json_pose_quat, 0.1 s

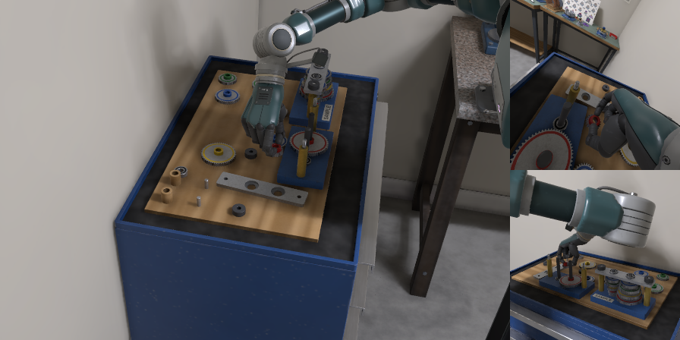R 482 -76 57, -19 5 -98, 16 99 2, 7, tips 18 31 107, 19 62 108, 6 45 63, -10 43 56, -22 42 51. Base. Camera 334 950 831, 14 -77 -62, -98 -21 3
{"arm": {"position": [0.482, -0.076, 0.057], "rotation": [0.097, -0.081, -0.992, -0.015], "gripper": 0.007, "thumb": [0.018, 0.031, 0.107], "index": [0.019, 0.062, 0.108], "middle": [0.006, 0.045, 0.063], "ring": [-0.010, 0.043, 0.056], "little": [-0.022, 0.042, 0.051]}, "base": [0.000, 0.000, 0.000]}

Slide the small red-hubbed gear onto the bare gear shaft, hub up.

{"arm": {"position": [0.463, -0.083, 0.104], "rotation": [0.095, -0.201, -0.975, -0.028], "gripper": 0.000, "thumb": [0.020, 0.052, 0.094], "index": [0.022, 0.041, 0.093], "ring": [-0.010, 0.044, 0.055], "little": [-0.021, 0.041, 0.052]}}
